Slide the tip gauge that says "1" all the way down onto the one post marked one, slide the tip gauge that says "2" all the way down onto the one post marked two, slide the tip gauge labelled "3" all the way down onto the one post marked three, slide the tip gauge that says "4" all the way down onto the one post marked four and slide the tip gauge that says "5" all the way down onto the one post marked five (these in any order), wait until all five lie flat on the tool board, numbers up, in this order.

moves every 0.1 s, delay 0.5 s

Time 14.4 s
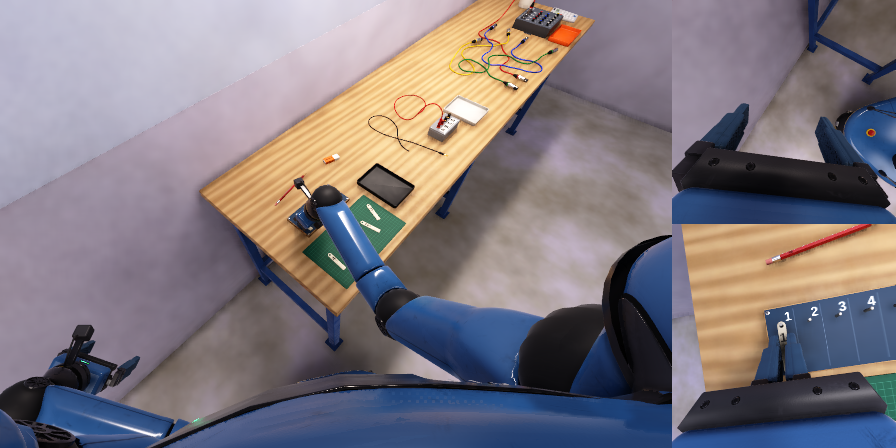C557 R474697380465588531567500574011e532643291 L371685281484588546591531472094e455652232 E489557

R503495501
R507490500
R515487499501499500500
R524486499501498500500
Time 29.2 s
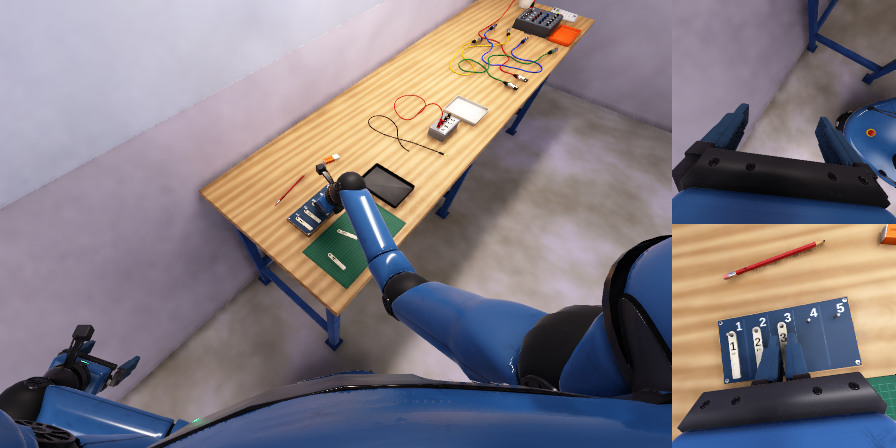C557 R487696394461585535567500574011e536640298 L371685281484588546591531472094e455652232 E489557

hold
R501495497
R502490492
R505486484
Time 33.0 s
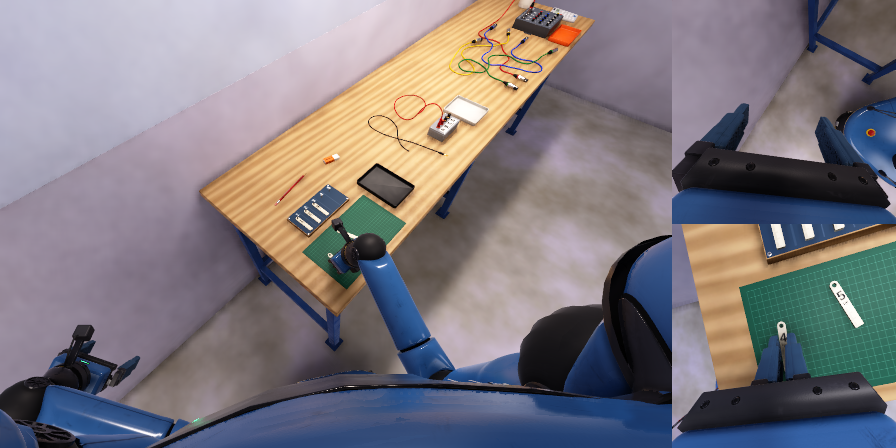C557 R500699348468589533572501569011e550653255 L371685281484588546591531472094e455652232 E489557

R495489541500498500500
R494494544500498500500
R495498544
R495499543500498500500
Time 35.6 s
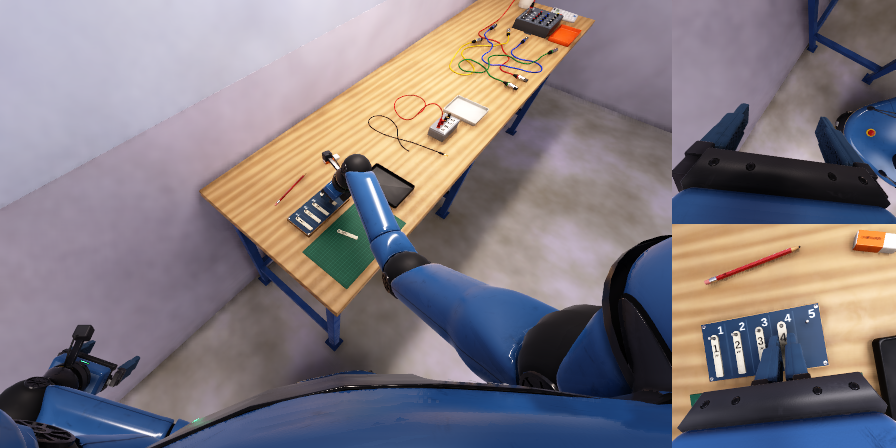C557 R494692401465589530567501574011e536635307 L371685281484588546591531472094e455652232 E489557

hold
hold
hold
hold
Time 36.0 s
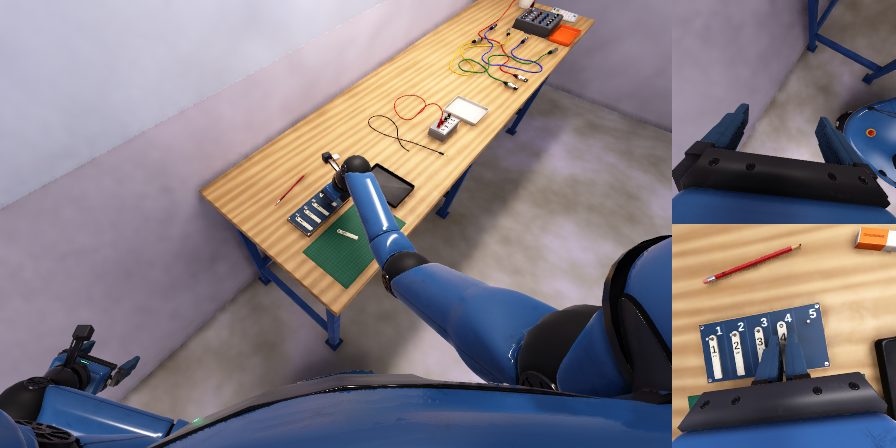C557 R494694401465589530567501574011e536635307 L371685281484588546591531472094e455652232 E489557

hold
hold
R499503499
R499507499
R500507500
R500505500500500500517
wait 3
R501499500
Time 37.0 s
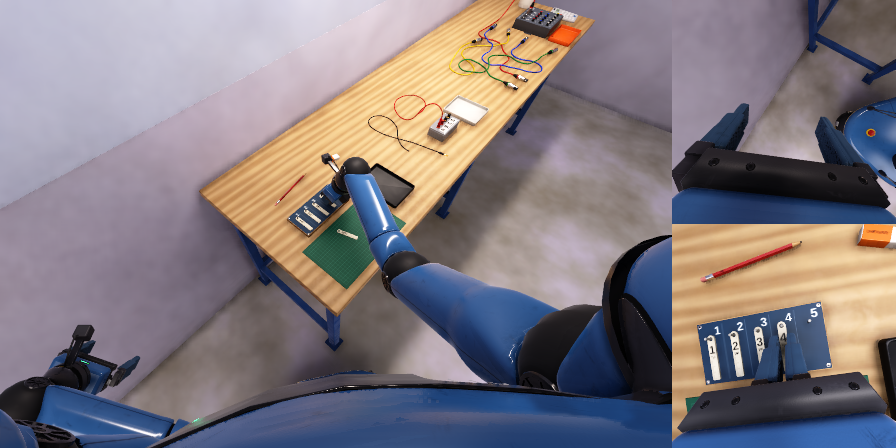C557 R493695401466589530567501574011e535634307 L371685281484588546591531472094e455652232 E489557

R502495498
R503490494501498500500
R507487486501496500500
R511486478500494500500
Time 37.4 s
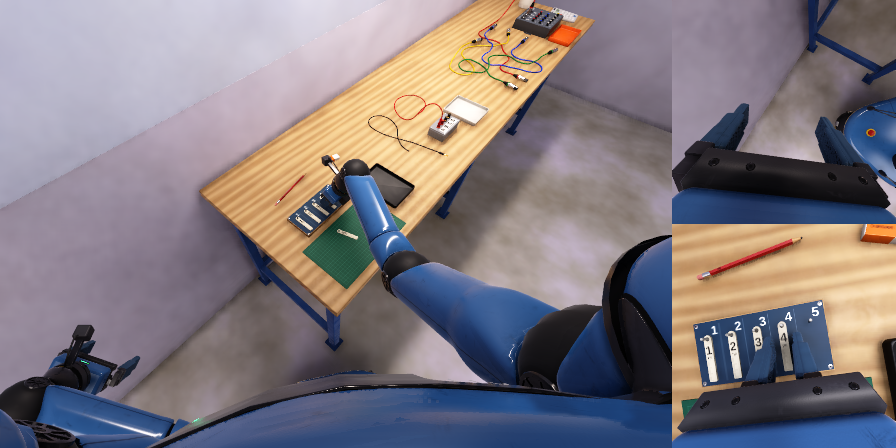C557 R493697401466589530567501574028e535634307 L371685281484588546591531472094e455652232 E489557

R515488470500492501500
R518492464501490501500
R520496461501488501500
R519500461500488501500
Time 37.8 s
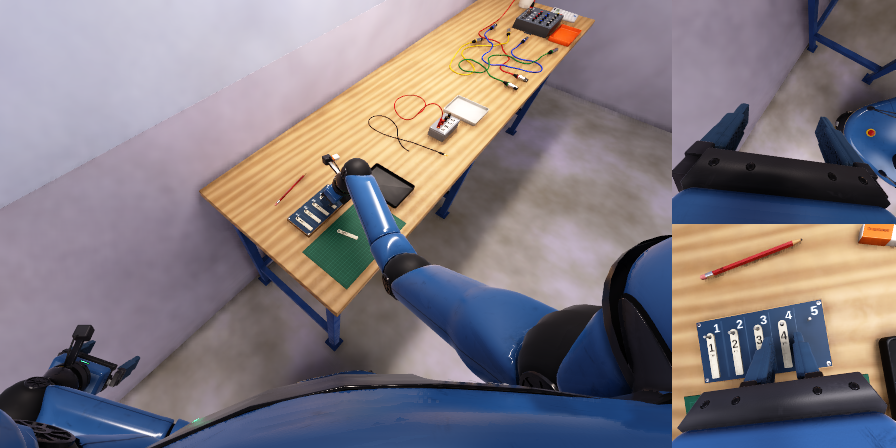C557 R494695400465589530566500575028e536636305 L371685281484588546591531472094e455652232 E489557

R517506467500490501500
R513510475500493501500
R508510483500495500500
R504508491500497500500
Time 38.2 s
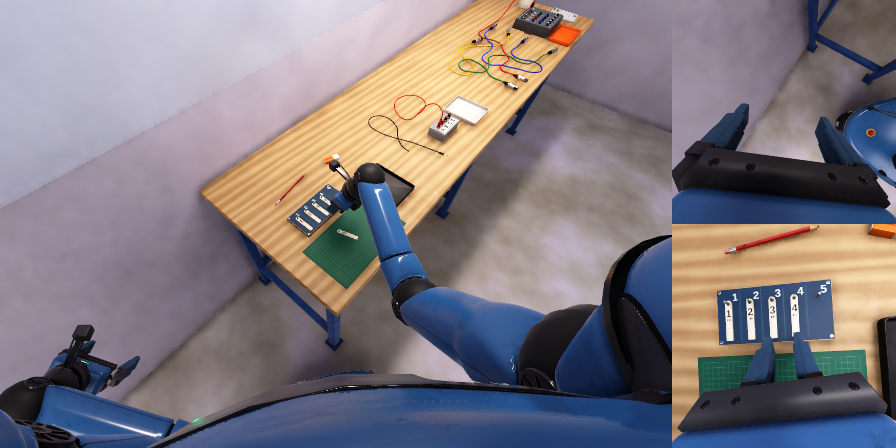C557 R501689386461588527555500583028e543645290 L371685281484588546591531472094e455652232 E489557

R502505496
hold
hold
hold
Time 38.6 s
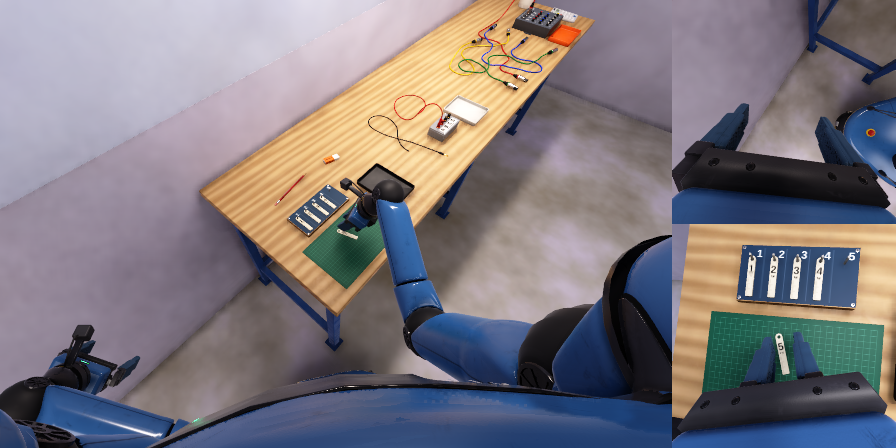C557 R507691374456587522544500590028e546648282 L371685281484588546591531472094e454652232 E489557

R500506500
R500511500
R500512499
R501510500
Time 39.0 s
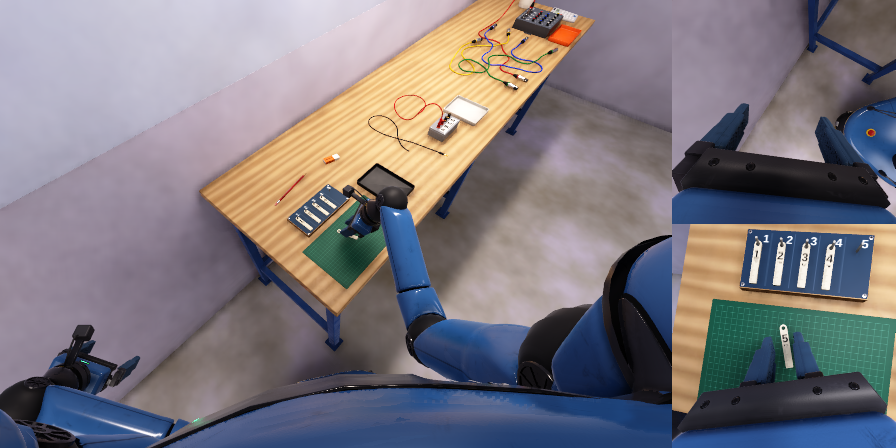C557 R509694371456587521542500591028e547649280 L371685281484588546591531472094e455652232 E489557

R501506500
R500503500
hold
hold
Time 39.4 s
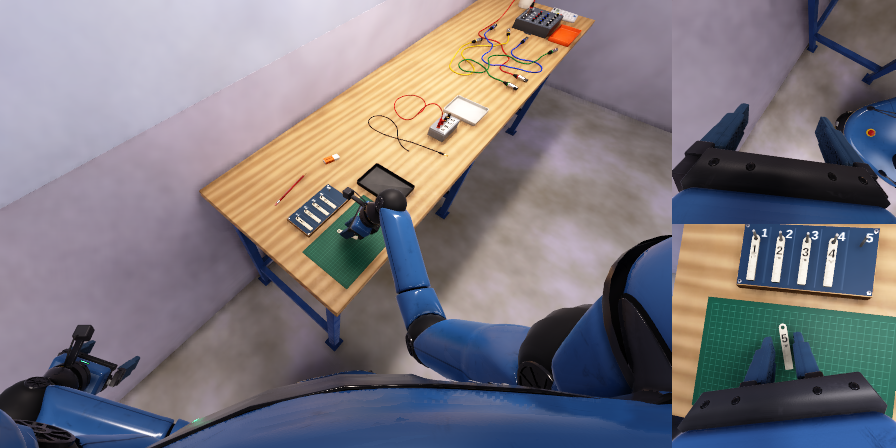C557 R509697371456587521542500591028e547649280 L371685281484588546591531472094e455652232 E489557

R500500500499500500472
hold
R500500500500500500500
hold
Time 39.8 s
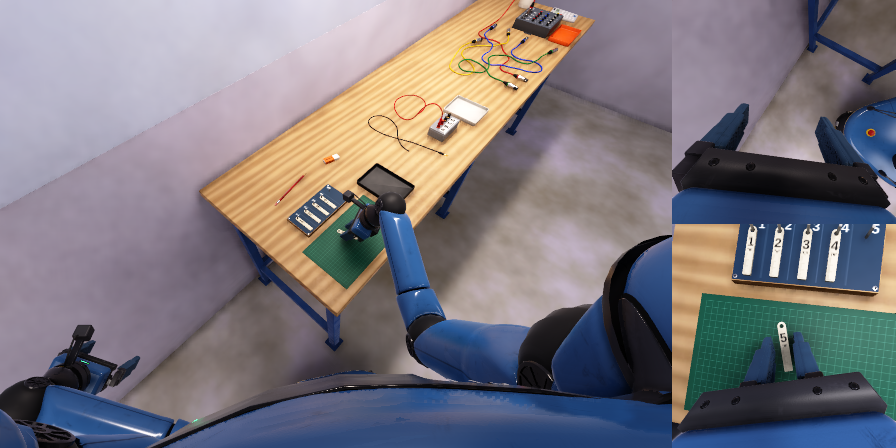C557 R509699371456587521542500591028e547649280 L371685281484588546591531472094e455652232 E489557

hold
hold
R500499500
R499493503
R498486508500502500500
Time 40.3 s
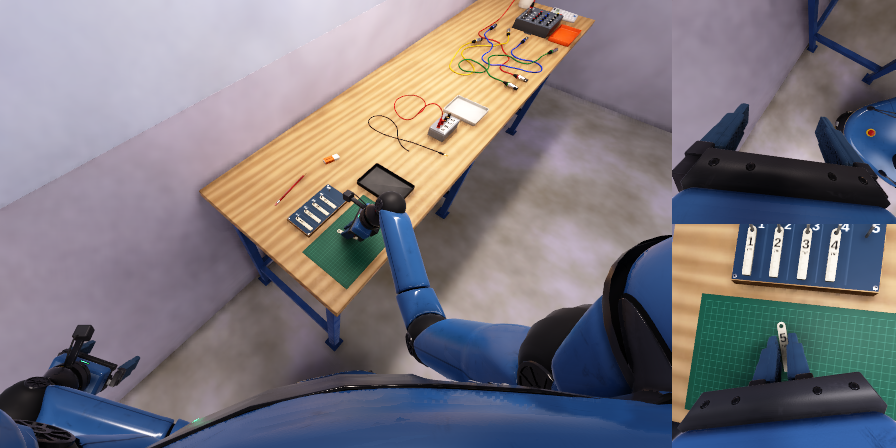C557 R509699371456587520542500591011e547649280 L371685281484588546591531472094e455652232 E489557

R496481517500504500500
R494479526500506500500
R491483536500508500500
R489489544500510500500
R489494548500511500500
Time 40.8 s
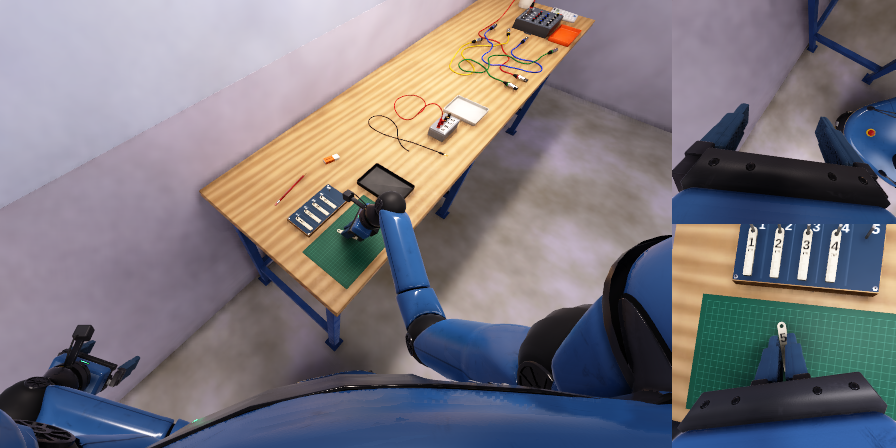C557 R508697372456587521543500591011e546649281 L371685281484588546591531472094e455652232 E489557

R489497547501511500500
R491500540501510500500
R493503530501507500500
R495504519501505500500
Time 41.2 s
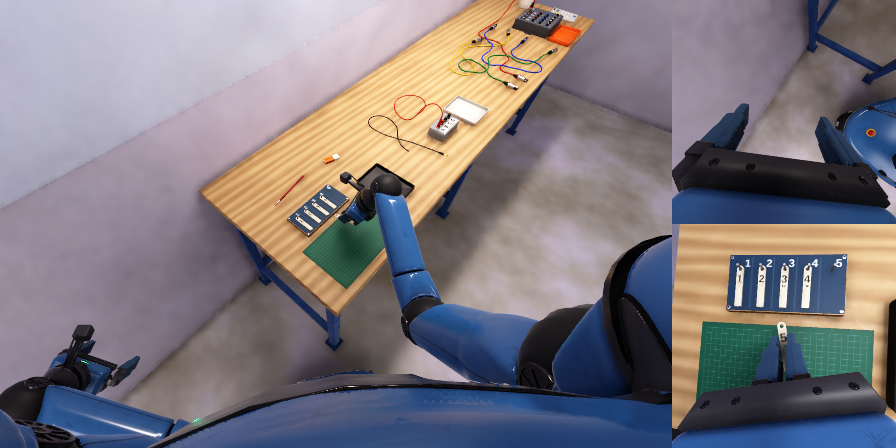C557 R505690385458587525552500586011e543643294 L371685281484588546591531472094e455652232 E489557

R497505511
R499505505500501500500
R500504502
R500503500
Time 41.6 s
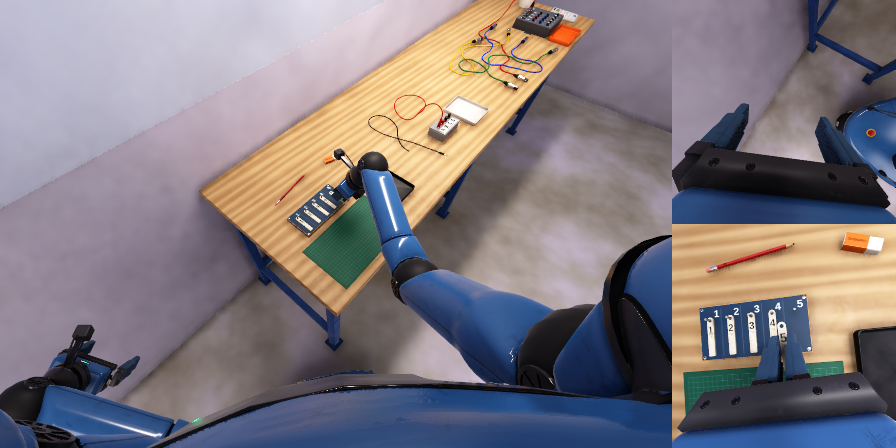C557 R501689402462588530563501578011e540636306 L371685281484588546591531472094e455652232 E489557

R500502500
hold
hold
hold
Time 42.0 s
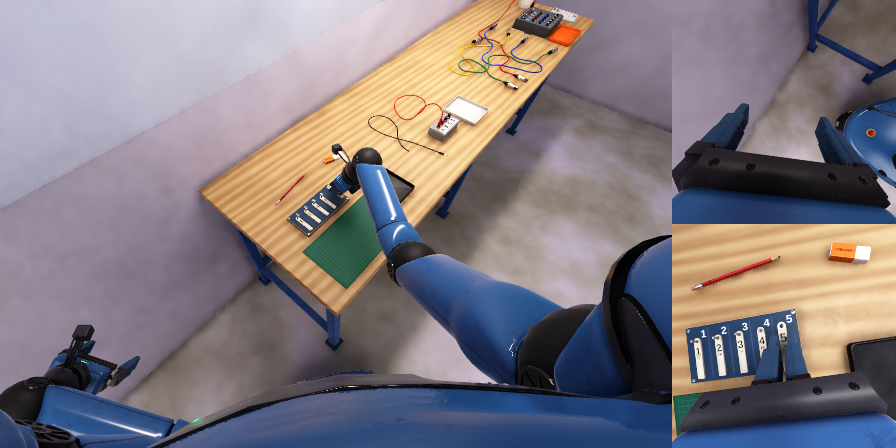C557 R500691408463587532567500575011e538632312 L371685281484588546591531472094e455652232 E489557

R500501500
R500502500
R500503500
R500503500
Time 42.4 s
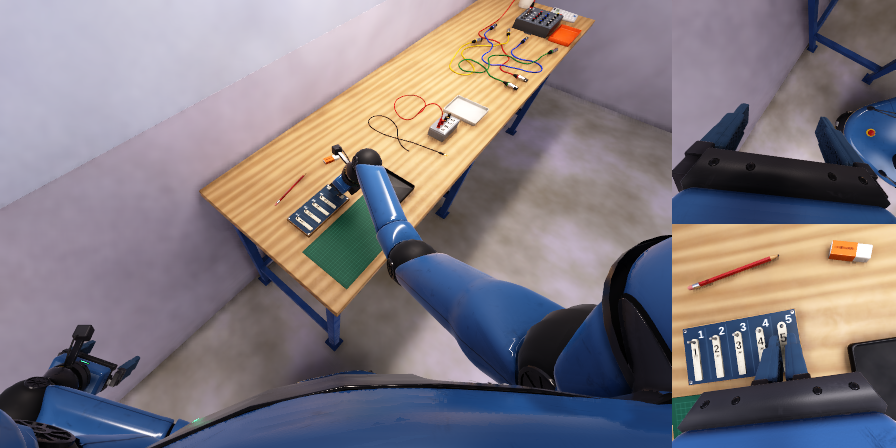C557 R500692408463587532567500575011e538631312 L371685281484588546591531472094e455652232 E489557

R500502500
hold
hold
hold
R500504500
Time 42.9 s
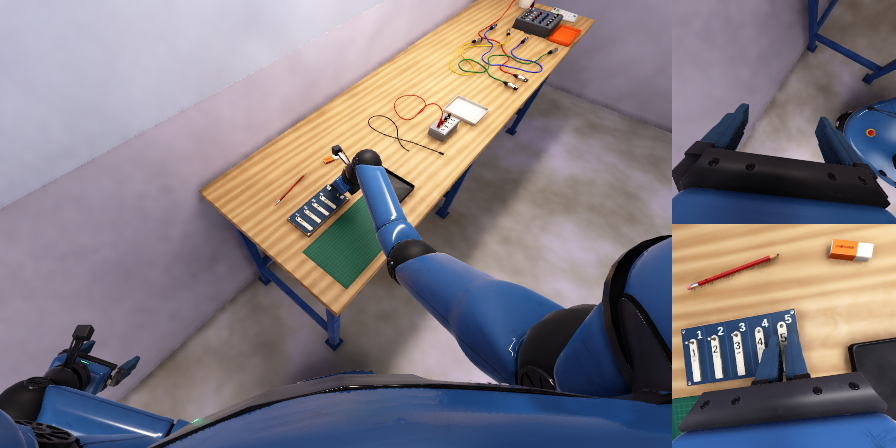C557 R500693408463587532567500575011e538631312 L371685281484588546591531472094e455652232 E489557

R500507500
R500507500
R500505500500501500517
hold
hold
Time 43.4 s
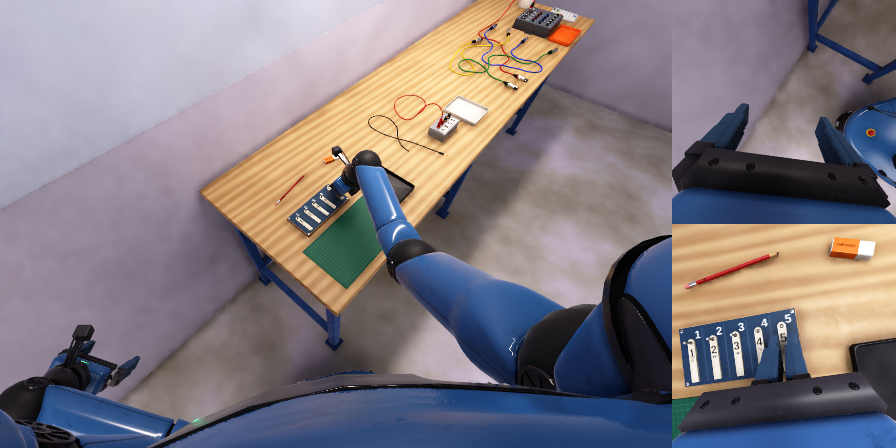C557 R500694408463587532567500575011e538631312 L371685281484588546591531472094e455652232 E489557

hold
R500499500
R501493500
R502485498500500500540
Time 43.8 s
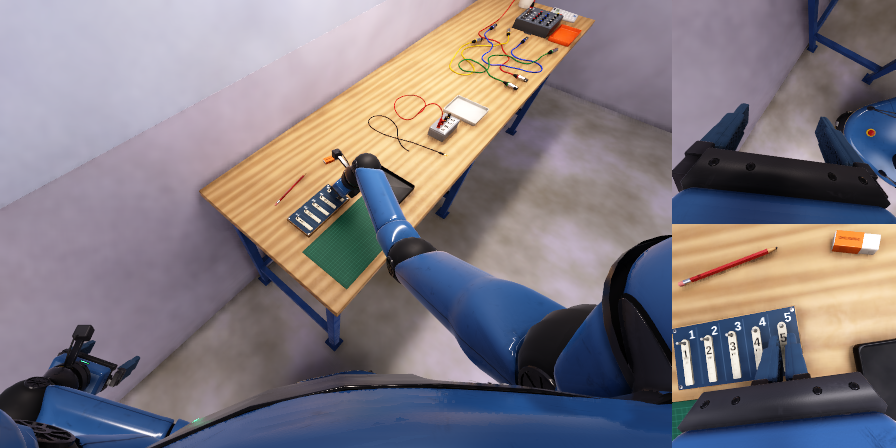C557 R500697409464587532567501574011e538631313 L371685281484588546591531472094e455652232 E489557

R506474494500500500540
R511466489500499500540
R518462484500499500538
R522463481500500500500
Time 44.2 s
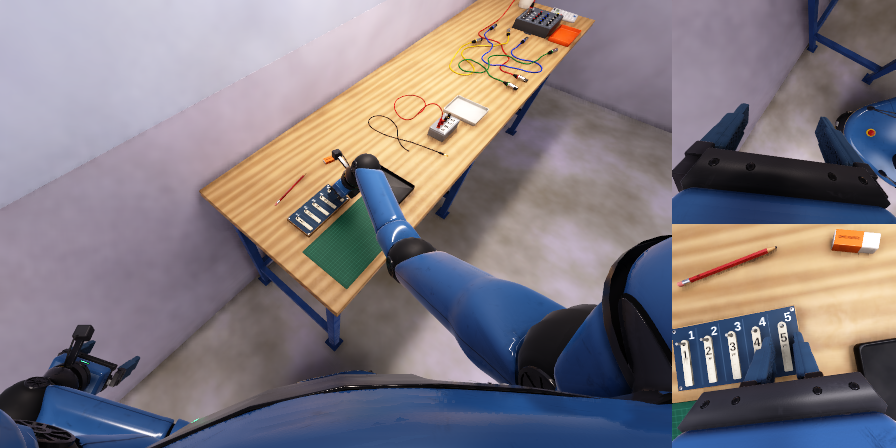C557 R500697408464587532567500574028e538631313 L371685281484588546591531472094e455652232 E489557

R521470482
R516479486
R509489492
R504496496
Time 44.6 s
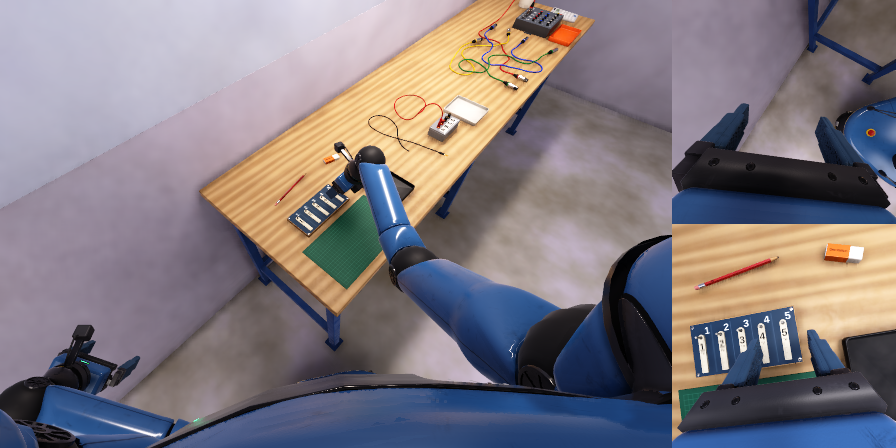C557 R503684405464587533567500574078e541636306 L371685281484588546591531472094e455652232 E489557

R501499499
hold
hold
hold
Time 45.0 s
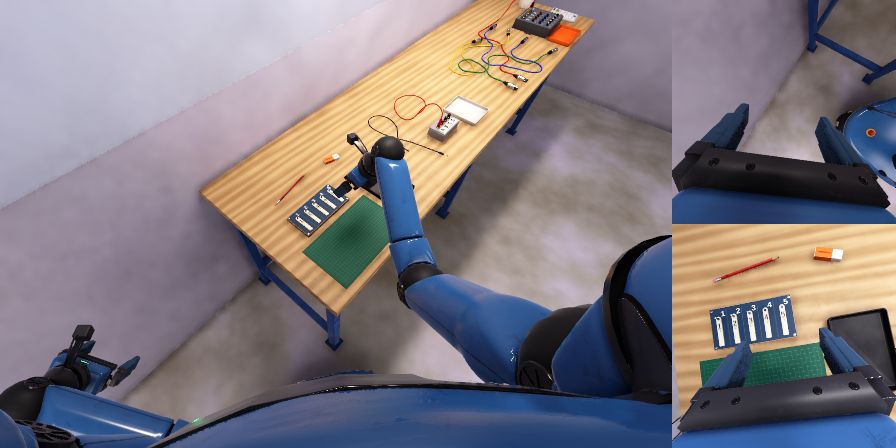C557 R511673399464587533567500574094e543639302 L371685281484588546591531472094e454652232 E489557

hold
hold
hold
hold
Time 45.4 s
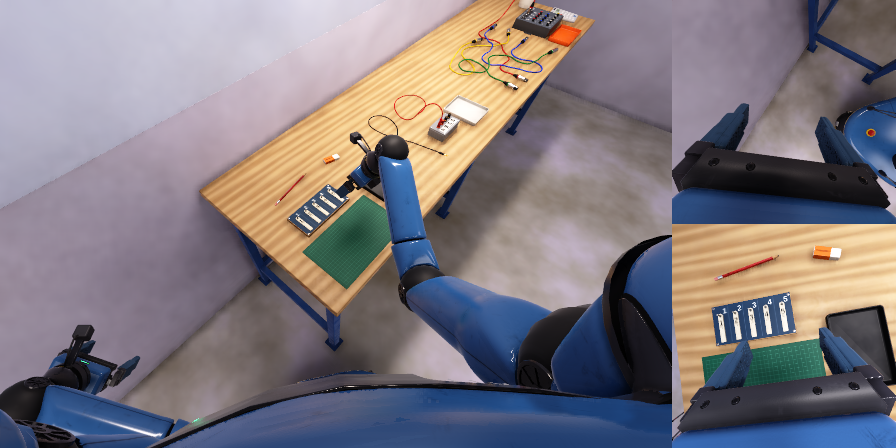C557 R512672398464587533567500574094e544639301 L371685281484588546591531472094e455652232 E489557

hold
hold
hold
hold
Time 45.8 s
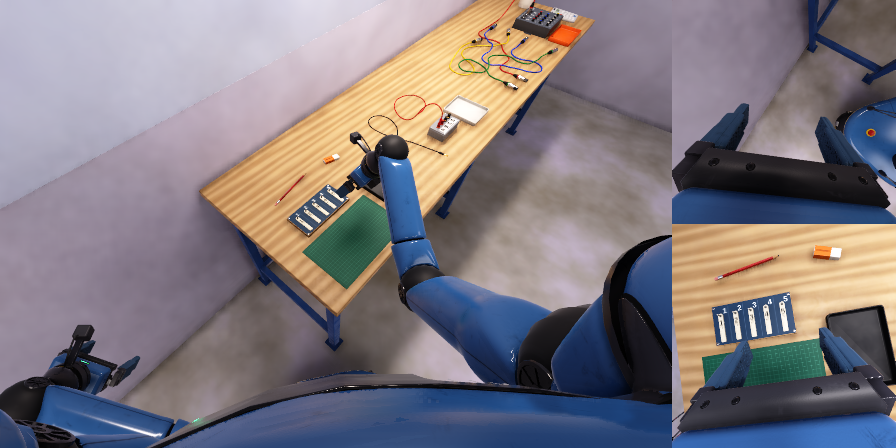C557 R512672398464587533567500574094e544639302 L371685281484588546591531472094e455652232 E489557

hold
hold
hold
hold
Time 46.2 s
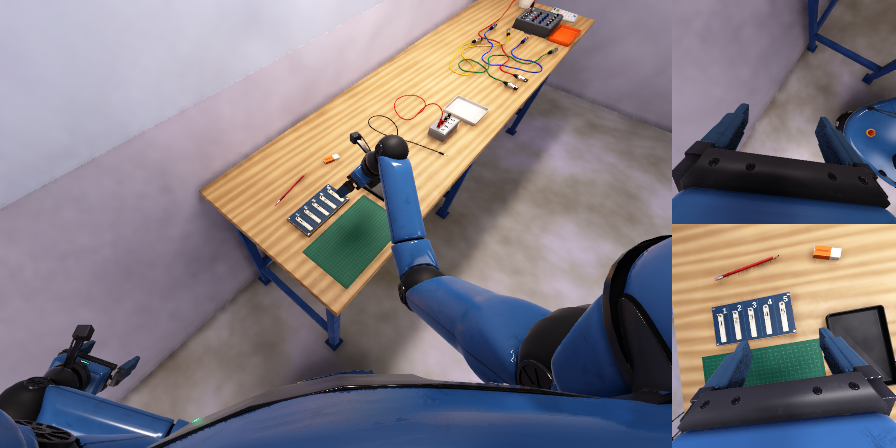C557 R512672398464587533567500574094e544639302 L371685281484588546591531472094e455652232 E489557

hold
hold
hold
hold
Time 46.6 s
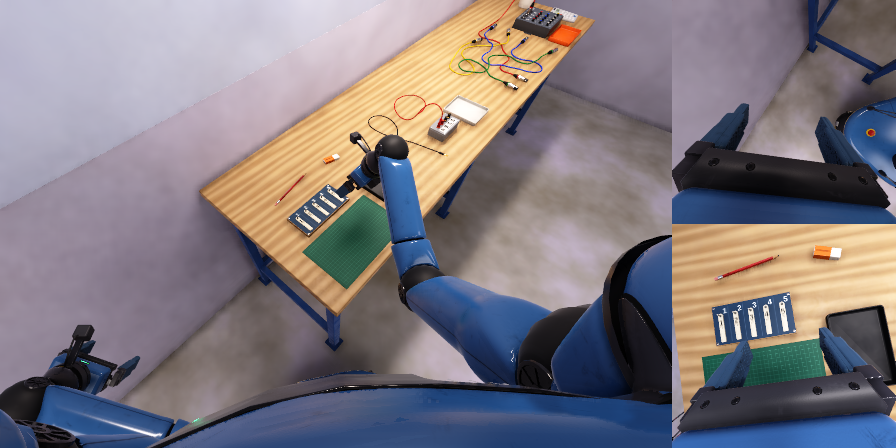C557 R512672398464587533567500574094e544639302 L371685281484588546591531472094e455652232 E489557

done
